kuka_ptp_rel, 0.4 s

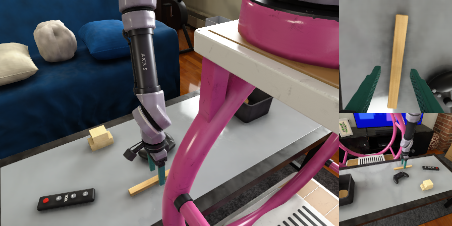R joints 87 100 9 105 29 -31 -100, 302 -387 38, 0 0 -100, 1 -100 0, 55. Camera 495 37 662, -39 -68 -62, -86 51 -1

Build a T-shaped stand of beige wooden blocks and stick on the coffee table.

PTP_REL {A1 0.13, A2 2.16, A3 0.15, A4 -2.89, A5 0.46, A6 0.73, A7 -1.41}
